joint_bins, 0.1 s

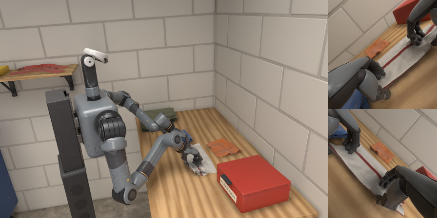R joints -5 14 -28 123 -10 -79 33, 487 -146 28, 4 2 -100, 100 -4 4, 28, tips 17 28 122, 26 70 124, 6 75 124, -15 74 121. L joints 54 53 -82 117 23 -56 75, 527 32 28, 2 -3 -100, -93 36 -3, 40, tips 17 -19 124, 26 -75 125, 6 -75 125, -15 -75 121. Torso joints 638. Base. Camera -120 -1192 844, 38 85 -37, 90 -43 -6

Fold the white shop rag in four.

128 128 128 128 128 128 128 106 128 128 128 128 128 128 128 128 128 128 128 128 128 128 128 128 128 128 128 106 128 128 128 128 128 128 128 128 128 128 128 128 128 128 128 128
